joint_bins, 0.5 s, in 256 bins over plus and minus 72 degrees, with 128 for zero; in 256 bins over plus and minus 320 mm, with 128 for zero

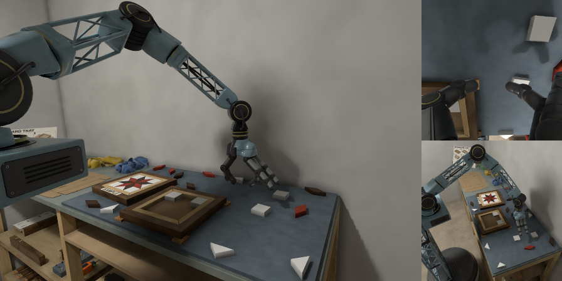R joints -3 62 -44 96 54 46 37, 680 -324 92, -2 -3 -100, -21 -98 3, 54, tips 0 -39 162, 30 125 157, 0 38 164, -30 124 158. Torso joints 666. Base. Camera -181 -535 420, 92 36 -17, 36 -93 -4

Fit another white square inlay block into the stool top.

148 147 127 84 123 146 139 89 128 128 128 128 128 128 128 128 128 128 128 128 128 128 128 128
